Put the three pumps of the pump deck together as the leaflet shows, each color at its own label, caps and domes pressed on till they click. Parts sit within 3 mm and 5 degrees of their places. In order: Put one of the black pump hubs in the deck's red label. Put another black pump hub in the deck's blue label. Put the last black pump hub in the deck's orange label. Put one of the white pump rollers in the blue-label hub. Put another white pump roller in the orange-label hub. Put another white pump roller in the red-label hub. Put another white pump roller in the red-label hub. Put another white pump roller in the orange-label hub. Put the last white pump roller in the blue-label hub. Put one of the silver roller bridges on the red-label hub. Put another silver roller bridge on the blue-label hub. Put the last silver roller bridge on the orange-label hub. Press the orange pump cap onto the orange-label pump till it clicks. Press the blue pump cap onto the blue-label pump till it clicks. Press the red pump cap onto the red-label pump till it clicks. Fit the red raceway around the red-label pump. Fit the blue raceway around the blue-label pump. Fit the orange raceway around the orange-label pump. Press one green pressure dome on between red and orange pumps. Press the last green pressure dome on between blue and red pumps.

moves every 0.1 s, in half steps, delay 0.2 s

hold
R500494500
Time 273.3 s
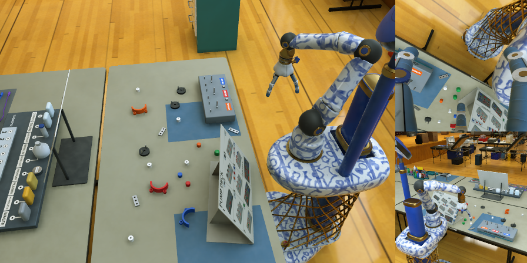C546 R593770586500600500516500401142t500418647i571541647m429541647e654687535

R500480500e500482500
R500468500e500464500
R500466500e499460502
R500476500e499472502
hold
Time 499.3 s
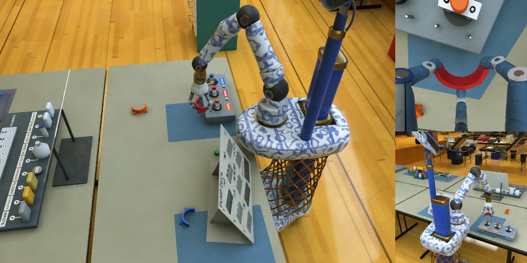C546 R499806601499600499485499401065t500454647i542520647m475515649e547680590

R553480620501526498500
R550486609501522498500
R537506579501516498500
R520526542502512501500
R508522517
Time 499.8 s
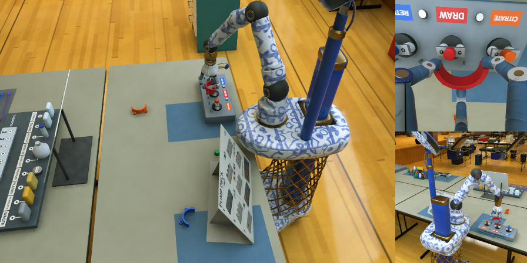C546 R512802632500600499462499407065t500454647i542520647m475515649e557680599

R502508504
R500500500501500498500
hold
hold
hold
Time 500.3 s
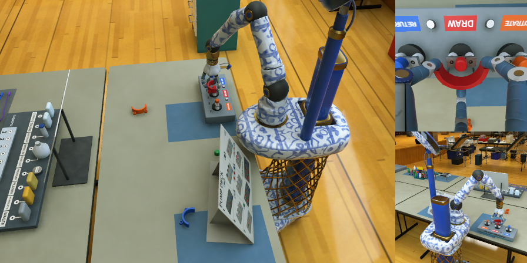C546 R514806635500600500459500409065t500454647i542520647m475515649e557682602

hold
R496500499502504501500
R494504501501506503500
R496516499
R497526501500502500500
R500530500
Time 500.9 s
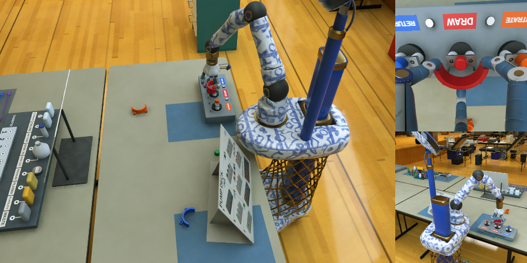C546 R513807635499600500456500410065t500454647i542520647m475515649e556683603

R500526500
R501522498
R500520500
R500522500
R500522500
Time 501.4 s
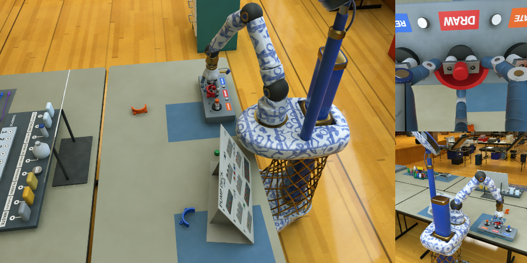C546 R513814635499600500456500410065t500454647i542520647m475515649e553686606

R500512500
hold
R500502500
hold
Rm492505500
Rm487508501
Rm486508501
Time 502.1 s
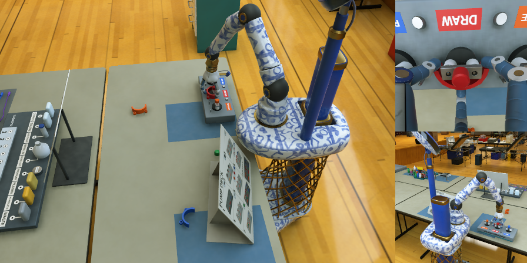C546 R513817635499600500456500410065t500454647i542520647m475515649e552688607

Rm486508500
Rm494503499
Rm499501499
Rm502499500
hold
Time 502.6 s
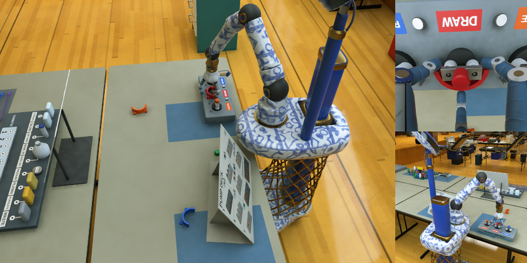C546 R513817635499600500456500410076t500455647i541521646m460524649e551688607

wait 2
R503498499t500501500i498501500
R504492501t500500501i499500500
R504472498t500501500
R500450493500502500500t500500499
R493424474500504500500t500500499m500500499
R486410448i499500500m500499498
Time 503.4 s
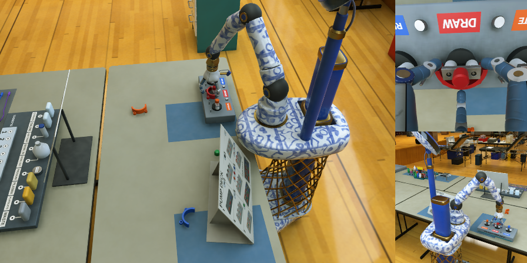C546 R514813635499600500456500410074t500456647i540521646m460523649e554684604

R478430414498504499500i499501500m501499498
R468460388498506499500
R462492375498508499500m500500499
R465510372498508499500i499500500
R466516370497508501500
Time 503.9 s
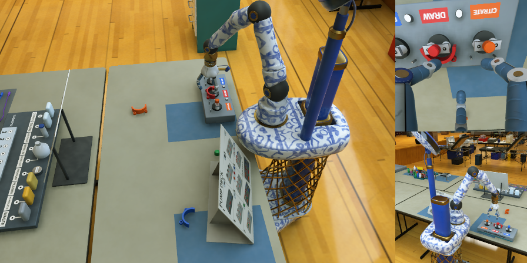C546 R510798619499600501452500412073t500456647i539522647m462522647e558676590

R465518372497508501500
R465518372497508501500
R466518370498508499500
R469518372498508499500
R470518370497508501500
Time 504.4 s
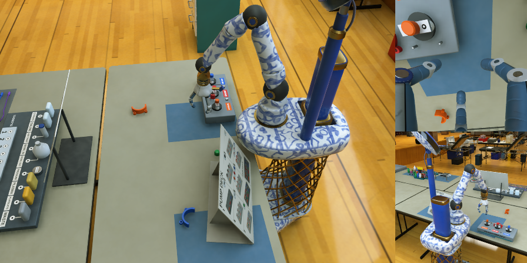C546 R500802582499600501445500416073t500456647i539522647m461522647e549675576

R473518370497508501500
R476518369497508501500e457518455
R477518368497508501500e458522451
R478516369499508502500e458524444
R481516368499508502500e461526436
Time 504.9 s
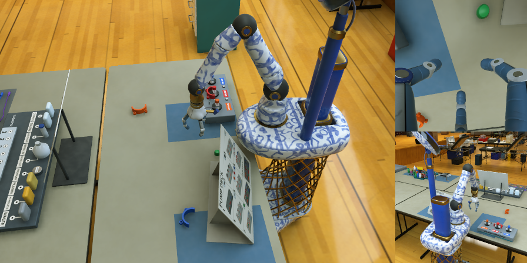C546 R493806548500600500439500421073t500456647i539522647m461522647e538679563

R485518370497508501500
R486518369498508499500
R488516368498508499500
R490516369497508501500
R490518369499508502500
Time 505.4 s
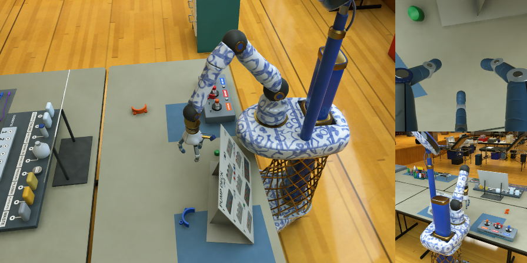C546 R488811513500600501433501426073t500456647i539522647m461522647e528688545

R491518367499508502500
R493518369497508501500
R493516369497506501500
R491516372499506502500
R491516375499506502500
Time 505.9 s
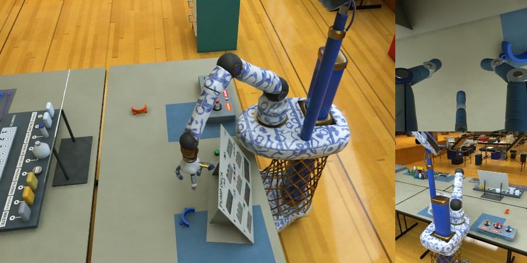C546 R486815482501600501428501430073t500456647i539522647m461522647e525698528

R492518385497506501500
R494526417
R496532455
R497522483
hold
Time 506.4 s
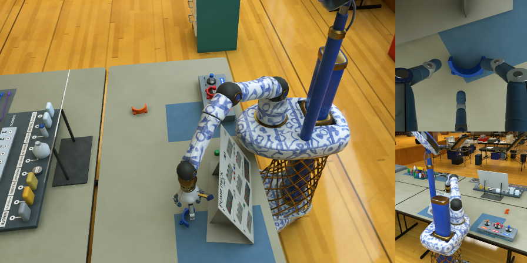C546 R485821451501600501425501434073t500456647i539522647m461522647e524717509

hold
hold
hold
R497512501
R496524502500498500500
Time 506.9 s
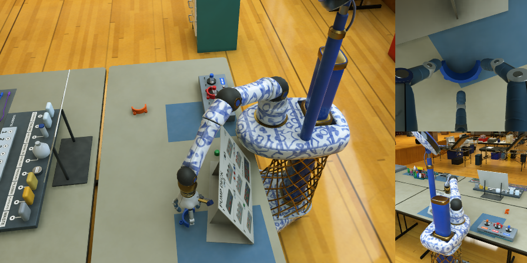C546 R485824449500600500425500434073t500456647i539522647m461522647e524720508

R497528501
R499524502
R500522500
R500518500
R500510500
